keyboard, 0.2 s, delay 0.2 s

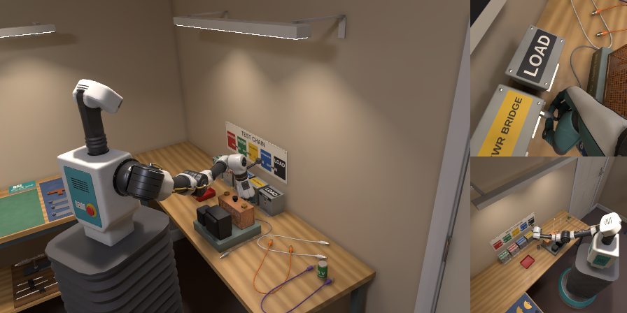R 12 952 1601, -2 80 60, 33 57 -76, 0, tips 16 38 105, 18 60 108, 6 45 63, -10 42 56, -22 42 51. Base. Camera 997, -3 41 91, 100 6 0

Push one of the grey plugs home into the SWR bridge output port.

-
